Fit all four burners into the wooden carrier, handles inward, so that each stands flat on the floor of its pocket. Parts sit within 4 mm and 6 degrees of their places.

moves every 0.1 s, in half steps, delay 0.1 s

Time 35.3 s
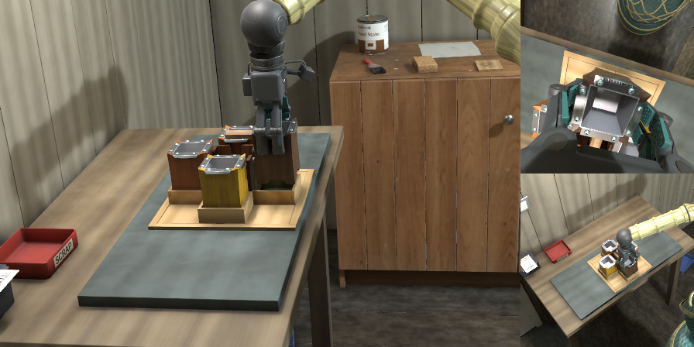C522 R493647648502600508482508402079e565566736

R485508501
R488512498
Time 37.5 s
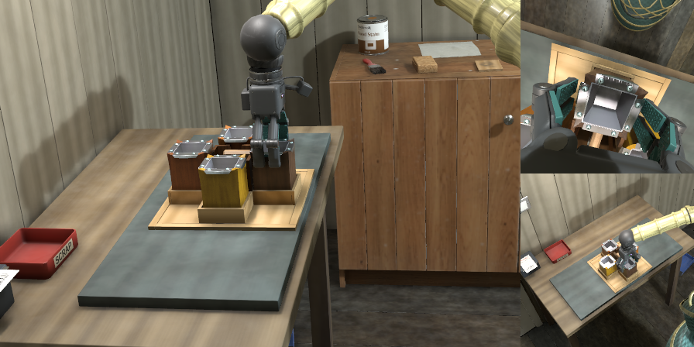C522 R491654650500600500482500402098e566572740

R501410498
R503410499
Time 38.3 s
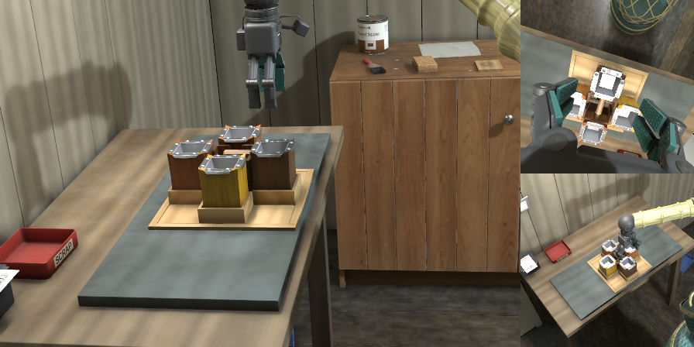C522 R491626649500600500482500402098e572562739

R501500498
hold
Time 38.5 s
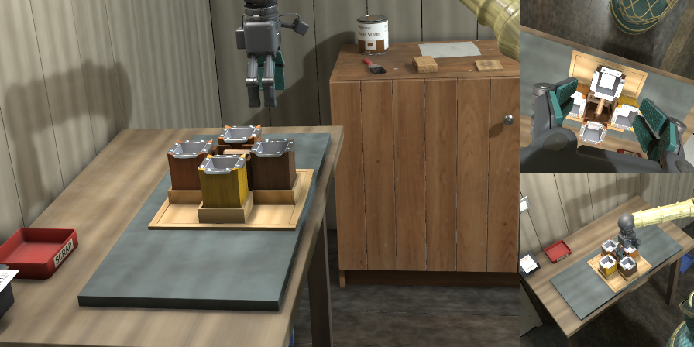C522 R491625649500600500482500402098e572562739

hold
hold
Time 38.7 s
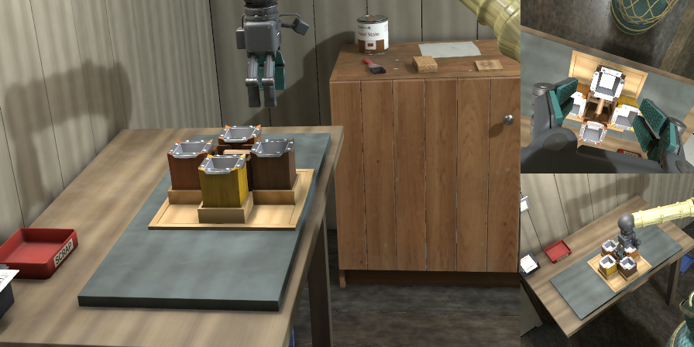C522 R491625649500600500482500402098e571562739

hold
hold
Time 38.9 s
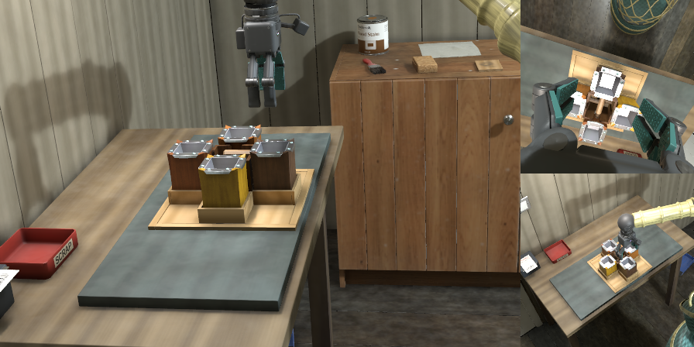C522 R491625649500600500482500402098e571562739

hold
hold
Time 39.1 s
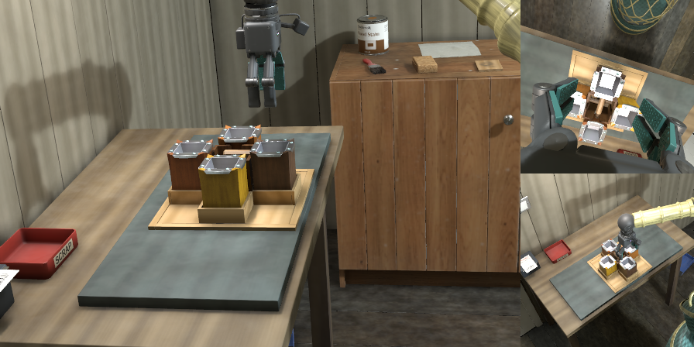C522 R491625649500600500482500402098e571562739

done
